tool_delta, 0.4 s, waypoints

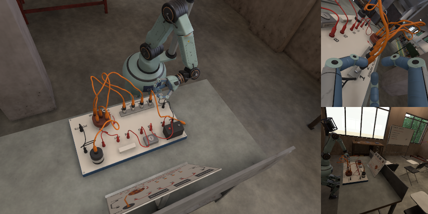R 60 910 804, -84 24 -49, -54 -22 81, 32, tips 0 -24 133, 22 12 133, -20 12 132. Base. Camera 1047, 8 79 61, 99 -10 0

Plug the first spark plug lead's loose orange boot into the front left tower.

R503501476500500500501t500499500i499500500m500500500 B500500500
